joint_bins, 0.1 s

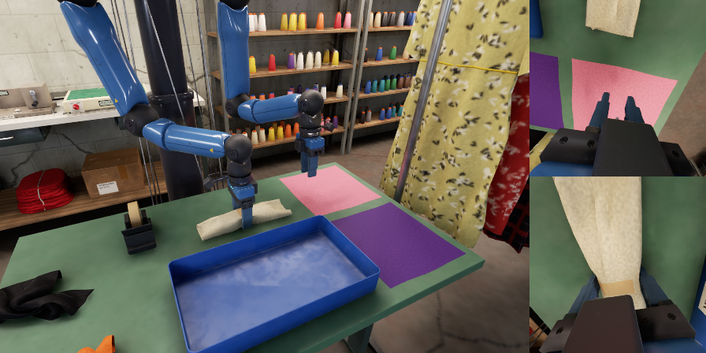R joints -42 15 75 0 -90 -47, 410 84 14, -1 0 -100, 100 -1 -1, 70. L joints 24 -7 115 1 -105 -114, 372 338 92, 6 0 -100, -100 1 -6, 30. Torso joints 751. Base. Camera 1084 -148 548, -79 36 -49, 42 91 -1

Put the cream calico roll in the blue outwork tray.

128 128 128 128 128 128 182 128 128 128 128 128 128 81 128 128 128 128
